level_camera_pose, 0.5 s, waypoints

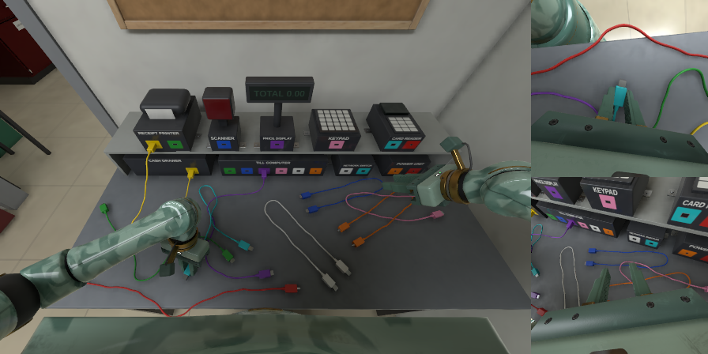R 333 432 308, -36 73 58, 85 -1 53, 35. L -214 613 139, -11 94 -32, -94 0 34, 18. Base. Head 0 53. Camera 628, 0 80 60, 100 0 0
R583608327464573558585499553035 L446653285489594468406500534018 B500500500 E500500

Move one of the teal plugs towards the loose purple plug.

L459641289501593463400501499000
